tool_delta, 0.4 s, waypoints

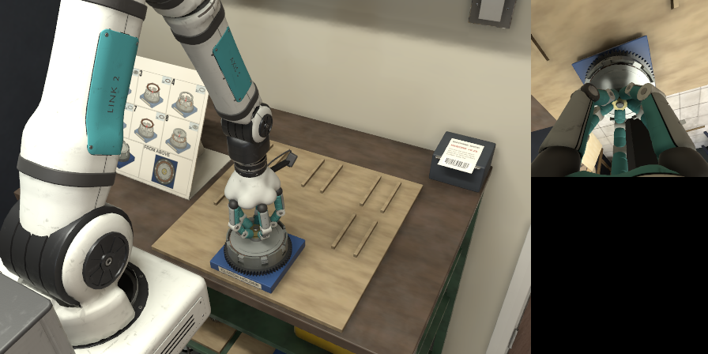R -59 747 772, 0 100 0, -24 0 -97, 18, tips 0 -16 145, 15 -8 145, 14 11 146, -10 14 146, -16 -6 145. Base. Camera 845, -3 63 78, 100 5 0

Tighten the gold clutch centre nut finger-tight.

R500501502501500502501t500499500i501500500m501500500r500501500l499500500
